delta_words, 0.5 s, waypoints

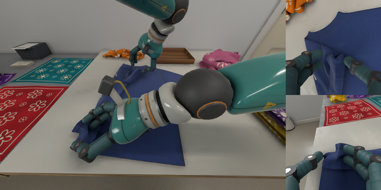R -123 208 111, -88 47 0, 5 11 99, 37, tips 0 -28 146, 12 26 147, -12 27 147. L -14 205 418, -37 85 38, 75 51 -41, 39, tips 0 29 146, 12 -28 147, -12 -27 147. Base. Head 0 42. Camera 1049, 0 67 74, 100 0 0

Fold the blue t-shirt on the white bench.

R right 34 up 3 near 3 tipright 4 open 7t500495500i500504500m500505500 L right 23 up 12 near 6 tipnear 1 ccw 1 tipright 1 open 6t500503500i500496500m500497500 B500500500 E499500
